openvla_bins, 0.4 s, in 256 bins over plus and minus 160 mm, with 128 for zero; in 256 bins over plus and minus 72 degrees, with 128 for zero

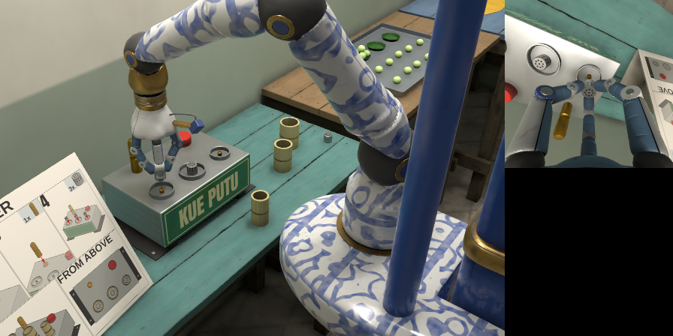R -188 2 1147, 1 82 57, -73 39 -56, 18, tips 0 -17 146, 15 9 146, -15 8 146. Base. Camera 1573, 0 -82 -57

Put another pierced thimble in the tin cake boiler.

128 129 128 128 128 128 6 128 128 128 128 128 128 128 128 128 128 128 128
